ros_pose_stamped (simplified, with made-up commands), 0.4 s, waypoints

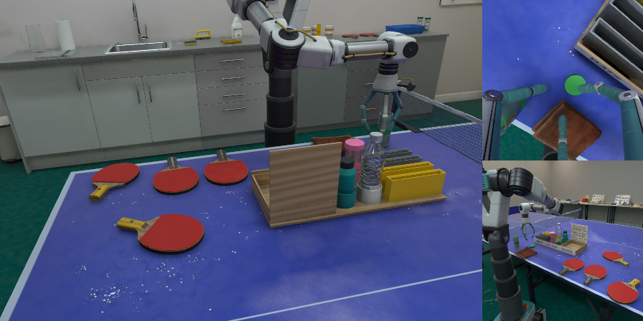R 461 87 99, 0 0 -100, -26 -97 0, 66, tips 0 -39 199, 34 20 199, -34 20 199. Base. Camera 1212 -918 576, -78 45 -44, 52 85 -4
pose: {position: {x: 0.4608, y: 0.0868, z: 0.0992}, orientation: {x: 0.991, y: -0.131, z: 0.001, w: 0.000}}
gripper: {position: 0.0658}
thumb: {thumb_x: 0.0000, thumb_y: -0.0394, thumb_z: 0.1995}
index: {index_x: 0.0337, index_y: 0.0196, index_z: 0.1989}
middle: {middle_x: -0.0341, middle_y: 0.0199, middle_z: 0.1990}
base: {forward: 0.0000, left: 0.0000, turn_left: 0.000}

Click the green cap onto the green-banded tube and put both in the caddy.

pose: {position: {x: 0.4709, y: 0.0545, z: 0.0353}, orientation: {x: 0.992, y: -0.127, z: 0.000, w: 0.000}}
gripper: {position: 0.0664}
thumb: {thumb_x: 0.0000, thumb_y: -0.0397, thumb_z: 0.1995}
index: {index_x: 0.0340, index_y: 0.0198, index_z: 0.1990}
middle: {middle_x: -0.0344, middle_y: 0.0202, middle_z: 0.1990}
base: {forward: 0.0000, left: 0.0001, turn_left: 0.000}
